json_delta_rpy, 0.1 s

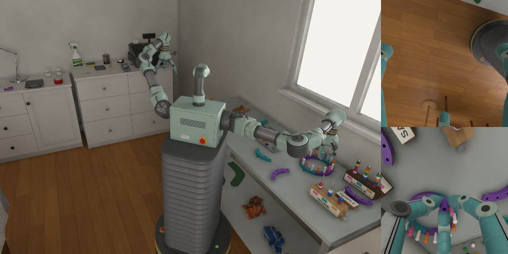R 83 -696 185, 0 0 -100, 26 96 0, 11, tips 0 -14 146, 12 7 147, -12 6 147. L 498 414 399, 0 0 -100, 0 -100 0, 142, tips 0 82 147, 71 -41 147, -71 -41 147. Base. Camera -1323 -428 1044, 82 29 -49, 34 -94 2

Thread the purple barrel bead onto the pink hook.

{"right": {"position": {"x": -22.4, "y": -0.9, "z": 2.2}, "grip": 0.00}}
